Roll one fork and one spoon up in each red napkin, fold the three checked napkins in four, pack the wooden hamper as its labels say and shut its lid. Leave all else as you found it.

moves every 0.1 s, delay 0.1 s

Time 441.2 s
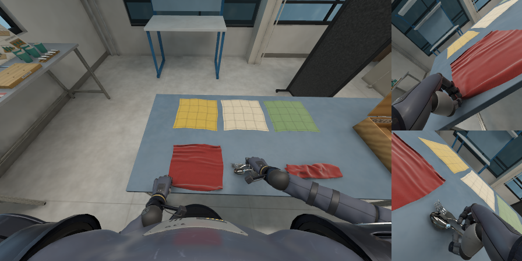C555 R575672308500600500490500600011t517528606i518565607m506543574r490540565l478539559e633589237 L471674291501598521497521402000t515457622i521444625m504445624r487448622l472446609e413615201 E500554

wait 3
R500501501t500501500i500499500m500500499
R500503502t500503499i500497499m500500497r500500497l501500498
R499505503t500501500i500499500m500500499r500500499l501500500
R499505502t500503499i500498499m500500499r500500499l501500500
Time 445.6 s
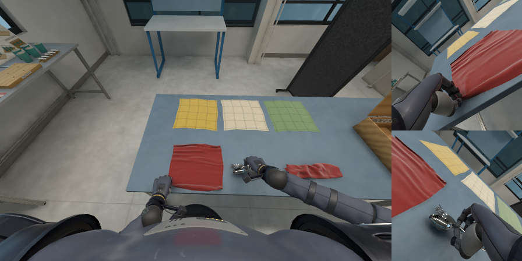C555 R571670309500600500490500600000t518538606i519553608m507545563r490542556l478542551e632590237 L471674291501598521497521402000t515457622i521444625m504445624r487448622l472446609e413615201 E500554

R477496501500501500500
R475498505
R473499509500502500500
R471499512500502500500
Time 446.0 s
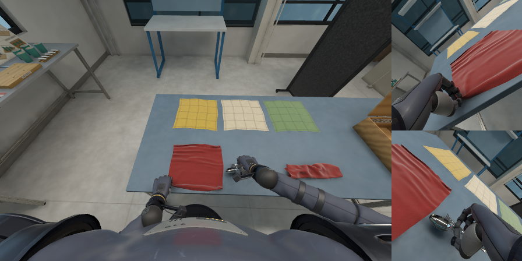C555 R561668310500600500491500600000t518538606i519553608m507545563r490542556l478542551e627597239 L471674291501598521497521402000t515457622i521444625m504445624r487448622l472446609e413615201 E500554

R469499515500502500500e476526516
R468499518500502500500e474525520
R468499521500502500500
R468499521500502500500
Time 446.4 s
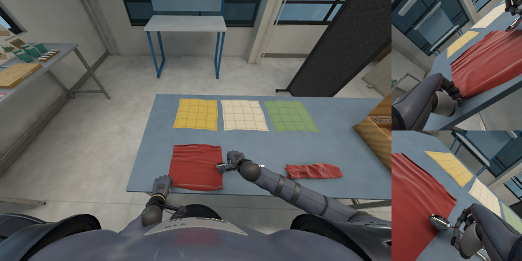C555 R550668316500600500494500600000t518538606i519553608m507545563r490542556l478542551e617609245 L471674291501598521497521402000t515457622i521444625m504445624r487448622l472446609e413615201 E500554

R467500520500502500500
R467500520500502500500i501495497r500501499
R468499520501502500500
R469500520501502500500
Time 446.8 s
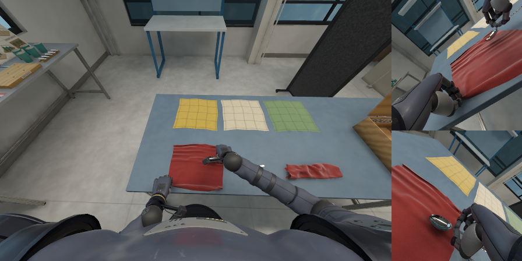C555 R534668326500600500498500600000t518538606i519553608m507545563r490543556l478542551e603618254 L471674291501598521497521402000t515457622i521444625m504445624r487448622l472446609e413615201 E500554

R469501520500502500500
R470501521500502500500e469507522
R471501520500502500500
R473502518500502500500
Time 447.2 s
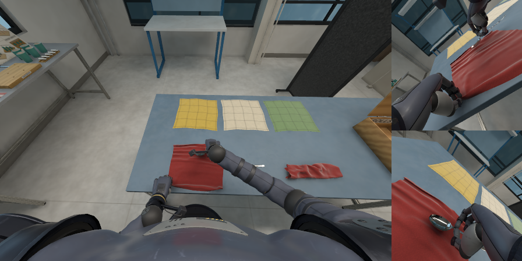C555 R521669335500600500501500600000t518538606i519553608m507545563r490543556l478542551e589623263 L471674291501598521497521402000t515457622i521444625m504445624r487448622l472446609e413615201 E500554

R474502516500502501500
R476502514501502501500
R479503513501501500500
R482505510
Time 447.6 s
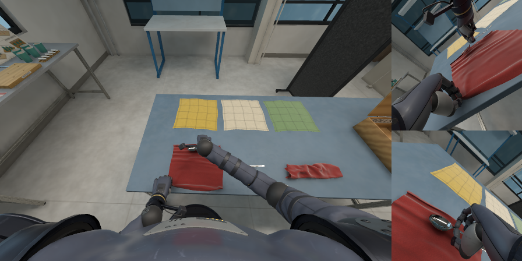C555 R510670342500600500504500600000t518538606i519553608m507545563r490543556l478542551e577624269 L471674291501598521497521402000t515457622i521444625m504445624r487448622l472446609e413615201 E500554

R484508508500501500500
R487510506
R492507503
hold
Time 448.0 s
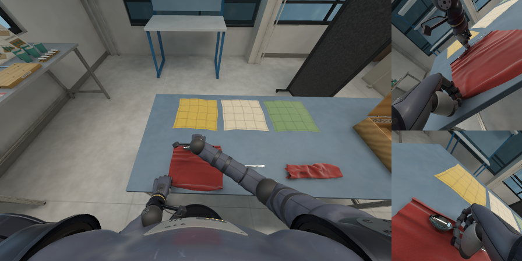C555 R504673345500600500504500600000t518538606i519553608m507545563r490543556l478542551e569624272 L471674291501598521497521402000t515457622i521444625m504445624r487448622l472446609e413615201 E500554

hold
hold
hold
hold
R500502500t501503499i501495496
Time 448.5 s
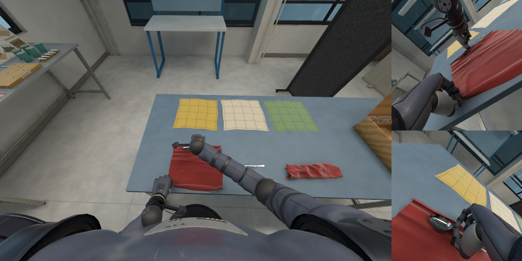C555 R503673345500600500504500600000t518538606i519553608m507545563r490543556l478542551e568624272 L471674291501598521497521402000t515457622i521444625m504445624r487448622l472446609e413615201 E500554

R500505499
R500506499
R500505499t500502499i500496497
R500503500t500501500i500499499
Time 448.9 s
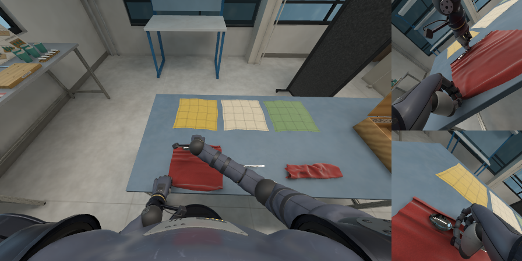C555 R503675345500600500505500600000t518538606i520553608m507545563r490543556l478542551e568624272 L471674291501598521497521402000t515457622i521444625m504445624r487448622l472446609e413615201 E500554

Rt500499500i500501500
Rt500498500i500502500
Rt500496500i500504500
Rt500493500i499509500m500499502r500499502l500499501
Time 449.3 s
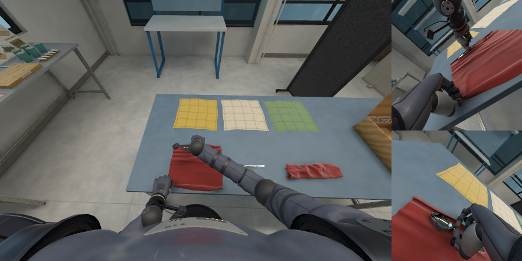C555 R503676345500600500504500600000t518536606i520555608m507545563r490543556l478542551e568624272 L471674291501598521497521402000t515457622i521444625m504445624r487448622l472446609e413615201 E500554

Rt500492501i499510500m500498506r500498504
Rt500495501i499507500m500498507r500499503l500498505
Ri499503500m500499507r500499506l500499504
Ri499501500m500500505
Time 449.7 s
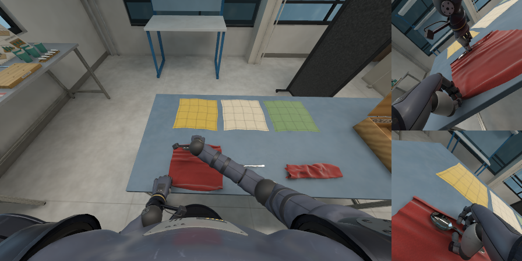C555 R503676345500600500505500600011t518529606i518565608m507543569r490541559l478540554e568624272 L471674291501598521497521402000t515457622i521444625m504445624r487448622l472446609e413615201 E500554

Rl501500502
Rm500501502r500500502
Rr500500502l500500502
Rl500500502
Rr500499501
hold
Rr500500501l501499501
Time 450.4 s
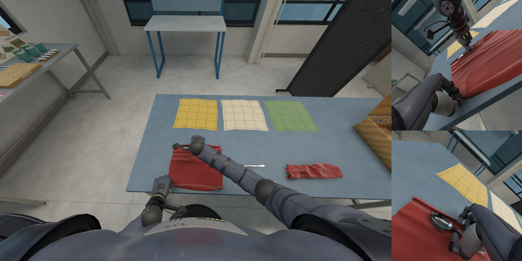C555 R503676345500600500504500600012t518528607i518566608m507544574r490540565l478540559e568624272 L471674291501598521497521402000t515457622i521444625m504445624r487448622l472446609e413615201 E500554

R501499500t500499500i500501500
R502491499
R503484499e507497504
R504483498
R507486497
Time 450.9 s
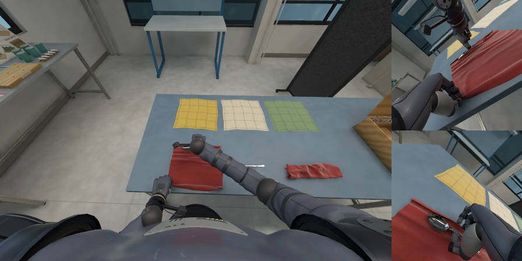C555 R504671345500600500505500600013t518528607i518567608m507544574r490540566l479539560e569624272 L471674291501598521497521402000t515457622i521444625m504445624r487448622l472446609e413615201 E500554

R512489494
R517491492
R523493488
R528494486
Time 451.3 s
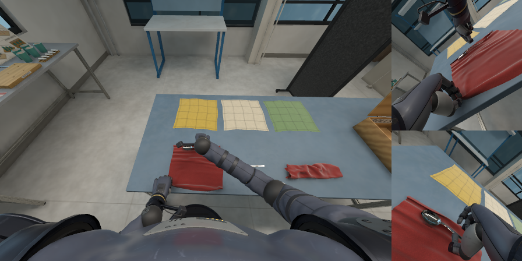C555 R510667342500600500505500600013t518528607i518567608m507544574r490540566l479539560e575624271 L471674291501598521497521402000t515457622i521444625m504445624r487448622l472446609e413615201 E500554

R533494484
R537495483e537494483
R540497482e540491482
R540498482
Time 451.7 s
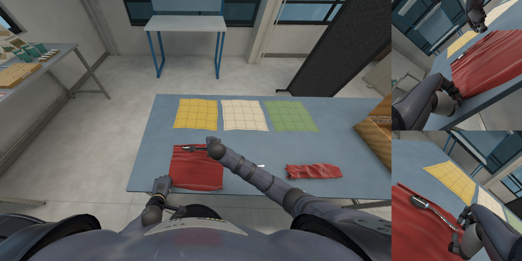C555 R525664335500600500505500600013t518528607i518567608m507544574r490540566l479539560e588623264 L471674291501598521497521402000t515457622i521444625m504445624r487448622l472446609e413615201 E500554

R538499483500499500500
R536500484
R536501486500499500500
R536502486
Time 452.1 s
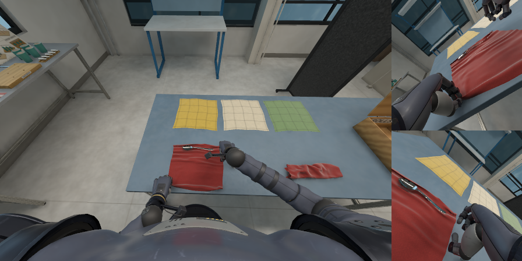C555 R541664327500600500504500600013t518528607i518567608m507544574r490540566l479539560e604617255 L471674291501598521497521402000t515457622i521444625m504445624r487448622l472446609e413615201 E500554

R536503487500499500500
R535504488499498500500e531475485
R534504489e528474488
R532505489500499500500t500501500i500499500e525475487
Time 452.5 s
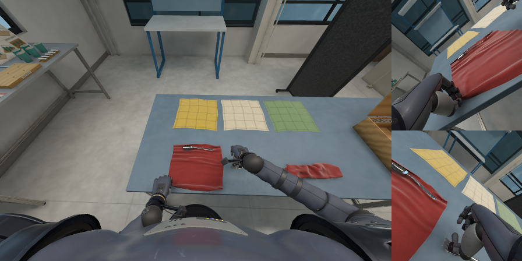C555 R556665322500600500501500600013t518528607i518567608m507544574r490540566l479539560e617608247 L471674291501598521497521402000t515457622i521444625m504445624r487448622l472446609e413615201 E500554

R529506491500498500500
R527506493
R524507494
R521508495
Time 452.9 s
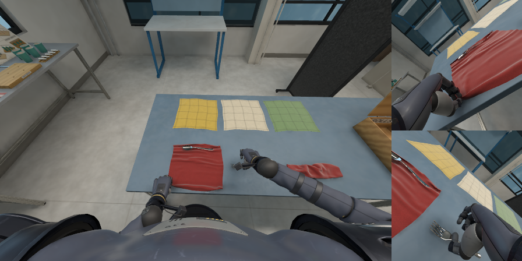C555 R569668318500600500499500600012t518528607i518566608m507544574r490540566l479539560e627598241 L471674291501598521497521402000t515457622i521444625m504445624r487448622l472446609e413615201 E500554

R518509497
R515510498
R508507498
R503503499
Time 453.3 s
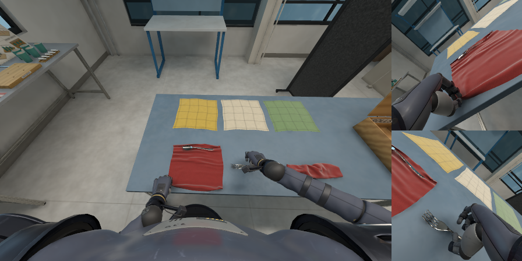C555 R576672316500600500499500600011t518528607i518566608m507544574r490540566l479539560e630594239 L471674291501598521497521402000t515457622i521444625m504445624r487448622l472446609e413615201 E500554

hold
hold
R499502500
R499505500
R499507499
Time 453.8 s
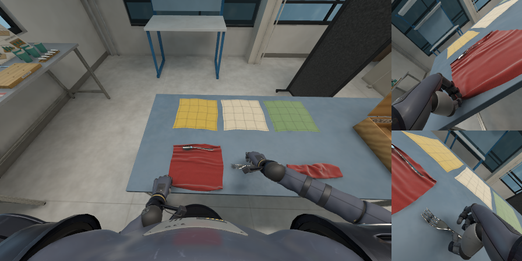C555 R576672316500600500500500600011t518528607i518566608m507544574r490540566l479539560e630594238 L471674291501598521497521402000t515457622i521444625m504445624r487448622l472446609e413615201 E500554

R499508499i500499500
R499508499
R499508499
R500507499
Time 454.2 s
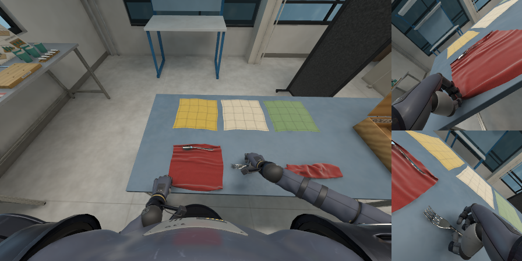C555 R576675316500600500499500600011t518529607i518565608m507544574r490540566l479539560e628596238 L471674291501598521497521402000t515457622i521444625m504445624r487448622l472446609e413615201 E500554

R500505500
R500503500
hold
hold
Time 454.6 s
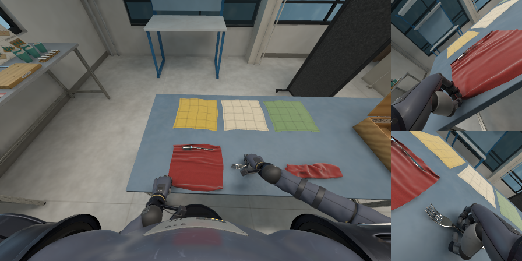C555 R576678316500600500499500600011t518529607i518565608m507544574r490540566l479539560e627597238 L471674291501598521497521402000t515457622i521444625m504445624r487448622l472446609e413615201 E500554

hold
Rt500505500i501495500
hold
Ri501495500
Ri500495500
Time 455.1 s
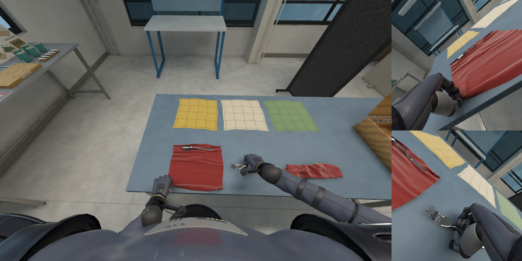C555 R576678316500600500499500600005t518533607i519561608m507544574r490540566l479539560e627597238 L471674291501598521497521402000t515457622i521444625m504445624r487448622l472446609e413615201 E500554

Rt500501500i500495500
Rt500502500i500495500
Rt500503500i501495500
Rt500504500i501495500
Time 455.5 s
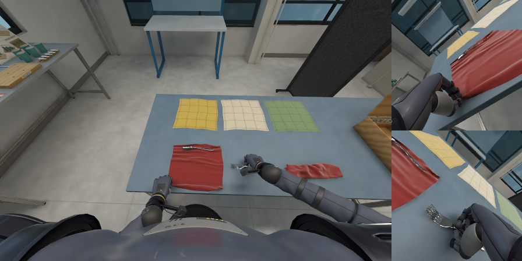C555 R576678316500600500499500600000t518535607i519555608m507544574r490540566l479539560e627597238 L471674291501598521497521402000t515457622i521444625m504445624r487448622l472446609e413615201 E500554

Rt500500499i500499499
Rt500502497i500497497m500500499r500500498l500501499
Rt501504497i501496497m500500497r500500497l500500497
hold
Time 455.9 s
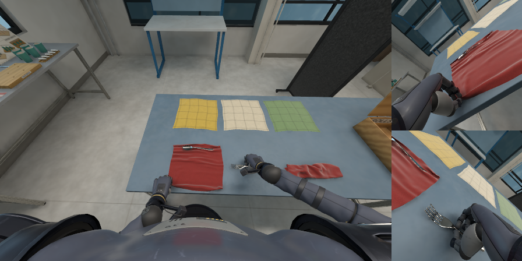C555 R576678316500600500499500600000t518535606i519553608m507544573r490540565l479539559e627597238 L471674291501598521497521402000t515457622i521444625m504445624r487448622l472446609e413615201 E500554

Ri501496498m500500497r500500497l501500497
Rt500504499m500500497r500500497
Rm500500497l501501498
Rm500500497r500500497l500500498
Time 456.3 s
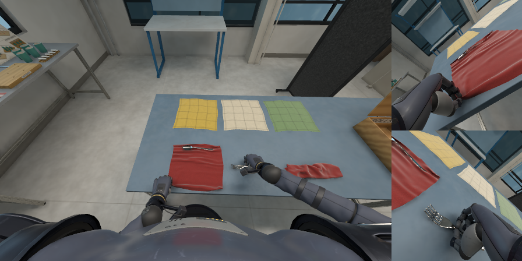C555 R576678316500600500499500600000t518536606i520553608m507544569r491540562l479539555e627597238 L471674291501598521497521402000t515457622i521444625m504445624r487448622l472446609e413615201 E500554

hold
Ri500495498m500500497r499500497l500500498
hold
R500499500m500500497r500501498l500501498
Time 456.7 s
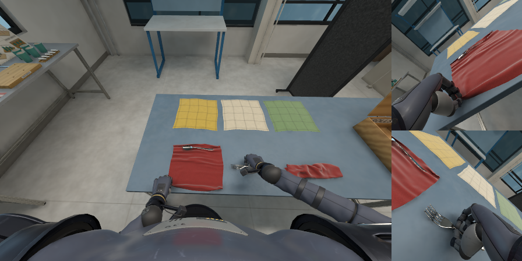C555 R576678316500600500499500600000t518536606i519553608m507544566r490540559l479539553e627597238 L471674291501598521497521402000t515457622i521444625m504445624r487448622l472446609e413615201 E500554

R500496500
R500493500
R500493500m500501499r499502499l500501500
R499493500m500500501r499502500
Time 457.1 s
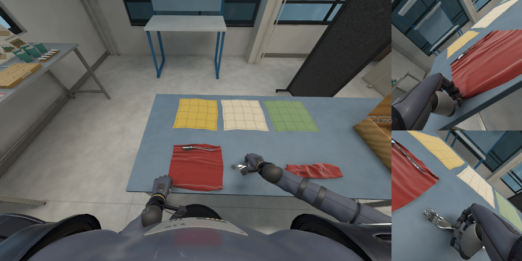C555 R576676316500600500500500600000t518536606i519552608m507544563r490541557l479540552e628596238 L471674291501598521497521402000t515457622i521444625m504445624r487448622l472446609e413615201 E500554

R499493500
R500493500
R500493500
R499494500
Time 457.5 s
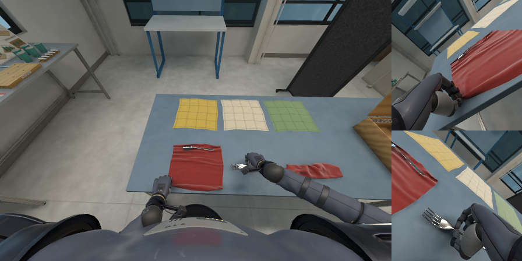C555 R575673316500600500500500600000t518536606i519551608m507544564r490543557l478541552e629595238 L471674291501598521497521402000t515457622i521444625m504445624r487448622l472446609e413615201 E500554

Rt501505498m500500501r500499501l500500501
R500499500
hold
hold
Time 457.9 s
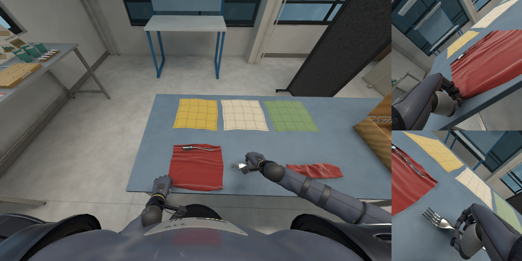C555 R575672316500600500499500600000t518537606i519552608m507544565r490542558l478541553e629594238 L471674291501598521497521402000t515457622i521444625m504445624r487448622l472446609e413615201 E500554

R495494501
R490488502
R486487504
R483489505
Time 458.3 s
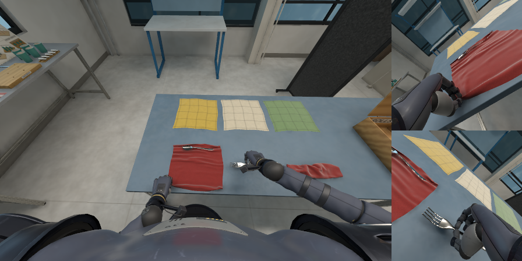C555 R572669316500600500499500600000t518537606i519552608m507544565r490542558l478541553e629595239 L471674291501598521497521402000t515457622i521444625m504445624r487448622l472446609e413615201 E500554

R479492506
R477496507e487516510
R475498508500501500500e484519512
R473498510e480522513
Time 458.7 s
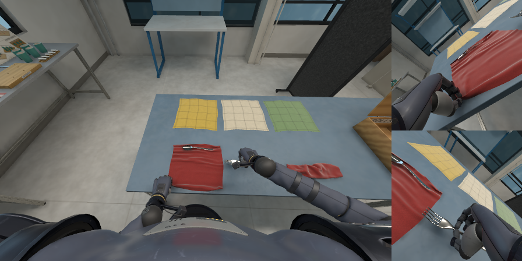C555 R565666319500600500499500600000t518537606i519552608m507544565r490542558l478541553e625600242 L471674291501598521497521402000t515457622i521444625m504445624r487448622l472446609e413615201 E500554

R470498511500502500500e476524514
R468498513e473523516
R467499513e471522517
R466499514500501500500e470521518
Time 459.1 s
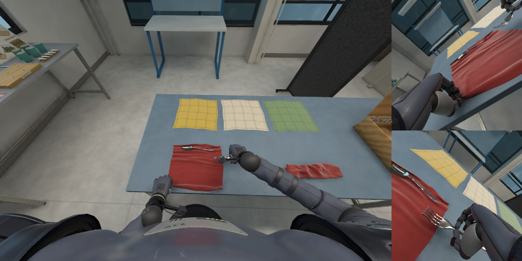C555 R551666324500600500502500600000t518537606i519552608m507544565r490542558l478541553e615610248 L471674291501598521497521402000t515457622i521444625m504445624r487448622l472446609e413615201 E500554

R466499514500502500500e468519518
R466499514e468517518
R466499514501501500500e469514518
R467500514
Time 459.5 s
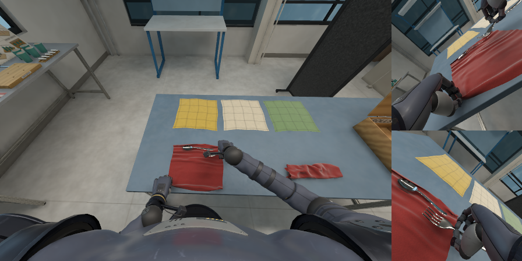C555 R536665331500600500504500600000t518537606i519552608m507544565r490542558l478541553e602618256 L471674291501598521497521402000t515457622i521444625m504445624r487448622l472446609e413615201 E500554

R468500515
R468500515
R470500514
R471501513
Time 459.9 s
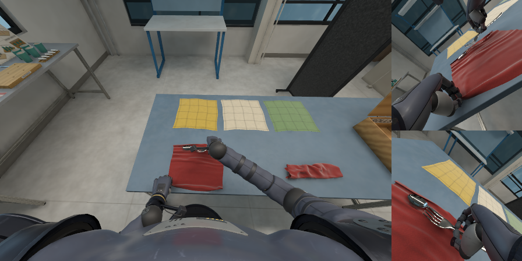C555 R522665337500600500504500600000t518537606i519552608m507544565r490542558l478541553e589622264 L471673291501598521497521402000t515457622i521444625m504445624r487448622l472446609e413615201 E500554

R473501512
R476501510
R479502509
R481504507e484498510
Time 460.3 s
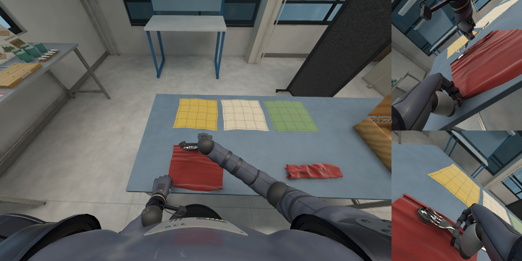C555 R512666342500600500504500600000t518537606i519552608m507544565r490542558l478541553e577624269 L471673291501598521497521402000t515457622i521444625m504445624r487448622l472446609e413615201 E500554

R484507505
R488510504
R494508502
hold
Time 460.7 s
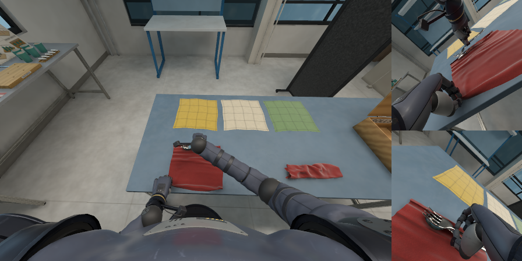C555 R505670344500600500504500600000t518537606i519552608m507544565r490542558l478541553e571623272 L471674291501598521497521402000t515457622i521444625m504445624r487448622l472446609e413615201 E500554

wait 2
R500500500
hold
R500501500
R500503500
R500505500
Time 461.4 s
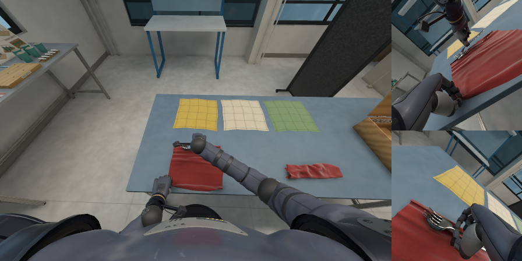C555 R505670345500600500504500600000t518537606i519552608m507544565r490542558l478541553e570624272 L471674291501598521497521402000t515457622i521444625m504445624r487448622l472446609e413615201 E500554

R500506500
R500507499
R500507499
R500506500
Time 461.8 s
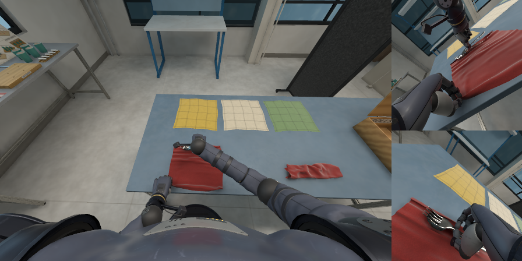C555 R505673345500600500504500600000t518537606i519552608m507544565r490542558l478541553e570624272 L471674291501598521497521402000t515457622i521444625m504445624r487448622l472446609e413615201 E500554

R500506500
R500504500t500502499i500498499
Rt500500501i500499500
R500501500t500498500i500501500
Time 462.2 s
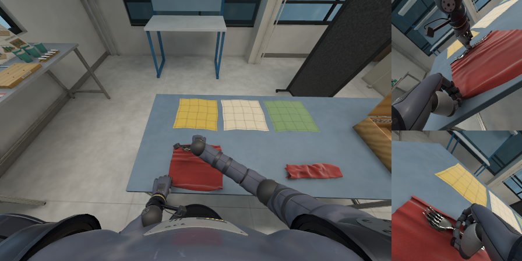C555 R505675345500600500504500600000t518537606i519552608m507544565r490542558l478541553e570624271 L471674291501598521497521402000t515457622i521444625m504445624r487448622l472446609e413615201 E500554

Rt500497500i499503500
Rt500496500i499504500
Rt500492500i499510500m500500502r500500502l500500501
Rt500493501i499511500m500498504r500498503
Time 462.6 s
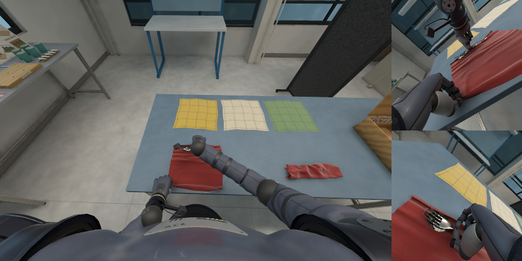C555 R505675345500600500504500600001t518534607i519555608m507544565r490542558l478541553e570624271 L471674291501598521497521402000t515457622i521444625m504445624r487448622l472446609e413615201 E500554

Rt500497500m499500506r500497504l501498503
Rm499500506r500498503l501498504
Rl500499502
Ri500500499r500500502l500500502
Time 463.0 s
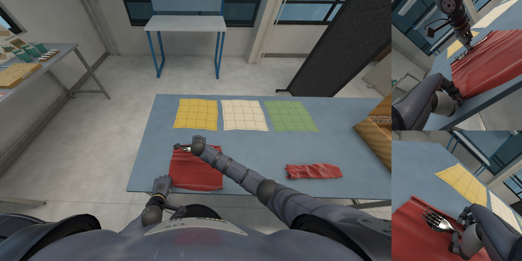C555 R505675345500600500504500600012t518528607i518565608m506543571r490539562l478539556e570624271 L471674291501598521497521402000t515457622i521444625m504445624r487448622l472446609e413615201 E500554

Rm500500501
Rm500500501l501500502
Rr500501501
Rr500501501l500500502
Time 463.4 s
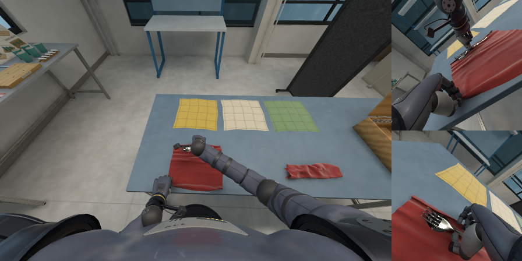C555 R505675345500600500504500600011t518528607i518566607m506543574r490539564l478539558e569624271 L471674291501598521497521402000t515457622i521444625m504445624r487448622l472446609e413615201 E500554

Rr500501501l500500501
hold
Rt500499500i500501500
R501494499
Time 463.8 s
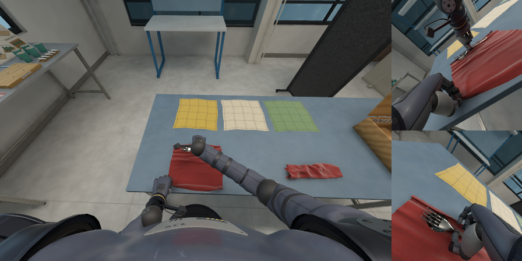C555 R505675345500600500504500600011t518528607i518566607m506543574r490540566l478539559e569624271 L471674291501598521497521402000t515457622i521444625m504445624r487448622l472446609e413615201 E500554

R501485499
R502481499t499498500i499502500
R504482498t499499500i499501500
R506485493t499498500i499502500
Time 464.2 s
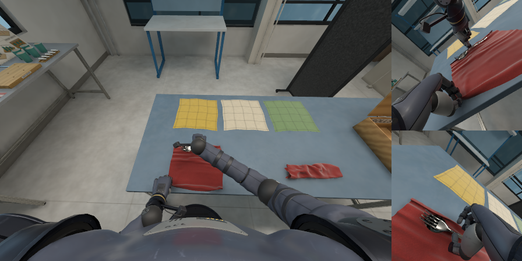C555 R505670344500600501504499600013t517527607i518567608m506543574r490540566l478539559e570624272 L471674291501598521497521402000t515457622i521444625m504445624r487448622l472446609e413615201 E500554

R509487487t500499500i500501500
R513489480501499500500t500498500i500502500
R516490474t500499500i500501500e524501485
R519492467t500498500i500502500e527501481
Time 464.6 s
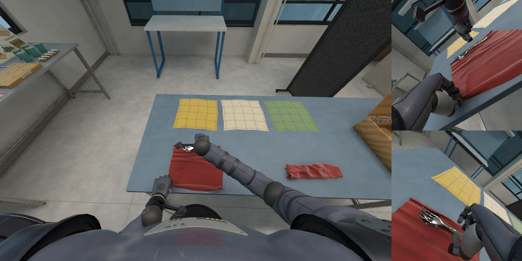C555 R508665340500600501504499600016t517526607i517569608m506543574r490540566l478539559e576624268 L471674291501598521497521402000t515457622i521444625m504445624r487448622l472446609e413615201 E500554

R522493463501500499500t500499500i500501500e528501476
R522495461501499499500t500498500i500502500e529500473
R521496461501499500500t500499500i500501500e529497472
R521498463t500498500i500501500
